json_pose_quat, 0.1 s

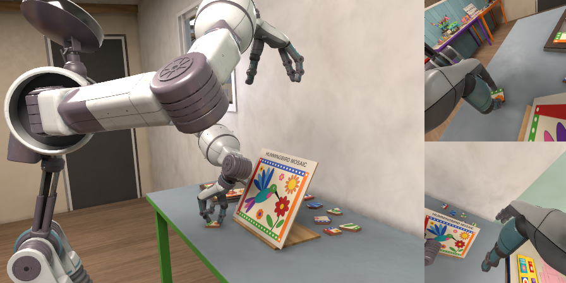R 648 -244 546, 0 0 -100, 100 0 0, 119, tips 21 -14 152, 30 130 154, 6 130 155. L 504 32 28, 5 9 -100, 83 -55 0, 13, tips 22 -34 152, 23 -81 154, 9 -54 85. Base. Camera 221 -1223 538, 23 96 -16, 97 -24 -6
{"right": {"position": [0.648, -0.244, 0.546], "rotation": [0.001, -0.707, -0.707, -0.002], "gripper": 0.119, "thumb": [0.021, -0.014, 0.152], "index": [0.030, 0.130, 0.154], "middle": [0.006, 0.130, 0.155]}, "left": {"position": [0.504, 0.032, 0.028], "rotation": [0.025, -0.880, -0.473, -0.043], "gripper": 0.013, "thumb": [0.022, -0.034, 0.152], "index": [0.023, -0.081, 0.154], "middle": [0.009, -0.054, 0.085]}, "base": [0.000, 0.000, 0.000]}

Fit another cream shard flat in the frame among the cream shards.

{"left": {"position": [0.504, 0.032, 0.035], "rotation": [0.026, -0.880, -0.473, -0.043], "gripper": 0.000, "thumb": [0.022, -0.042, 0.151], "index": [0.024, -0.074, 0.153], "middle": [0.009, -0.054, 0.084]}}
